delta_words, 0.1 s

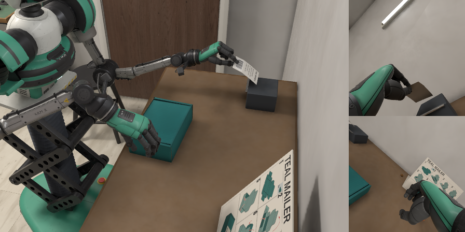R -100 675 708, 13 99 -2, 98 -13 -15, 34, tips 15 23 124, 21 71 125, 4 72 125, -12 72 121, -27 74 109. L 212 697 1182, 90 38 -23, -37 92 9, 0, tips 15 -41 124, 16 -53 126, 7 -44 67, -10 -42 59, -22 -40 54. Base. Camera 861, -1 63 78, 100 2 0

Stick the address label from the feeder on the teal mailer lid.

R left 2 near 1 tipaway 0 open 1t500499500i500500500m500500500r500501500l500501500 L left 2 up 2 near 1 tipaway 0t500495498i501506498m500500500r500500500l500500500 B489484511
